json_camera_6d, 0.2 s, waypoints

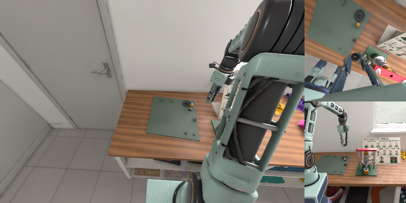R 343 -19 674, 0 70 71, 82 -41 41, 27. Base. Camera 738, 0 -70 -71
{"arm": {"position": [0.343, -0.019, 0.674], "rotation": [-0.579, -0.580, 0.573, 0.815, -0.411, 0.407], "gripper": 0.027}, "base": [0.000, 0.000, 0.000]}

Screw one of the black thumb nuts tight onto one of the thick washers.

{"arm": {"position": [0.400, -0.022, 0.656], "rotation": [-0.699, -0.509, 0.502, 0.715, -0.497, 0.492], "gripper": 0.018}, "base": [0.000, 0.000, 0.000]}
